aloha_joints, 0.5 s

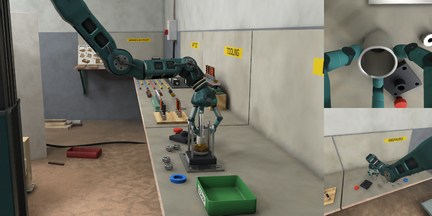R joints -10 32 60 -31 -64 -128, 600 39 74, 0 -1 -100, -81 58 0, 51, tips 0 -36 152, 30 17 152, -28 16 151. Torso joints 822. Base. Camera 192 -1298 433, 18 96 -20, 98 -18 -1
[-0.174, 0.550, 1.042, -0.540, -1.125, -2.227, 0.35, 0.000, -0.036, 0.152, 0.030, 0.017, 0.152, -0.028, 0.016, 0.151, 0.822, 0.000, 0.000, 0.000]

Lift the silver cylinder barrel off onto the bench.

[-0.173, 0.550, 1.041, -0.540, -1.125, -2.227, 0.41, 0.000, -0.041, 0.152, 0.034, 0.020, 0.152, -0.032, 0.019, 0.152, 0.822, 0.000, 0.000, 0.000]
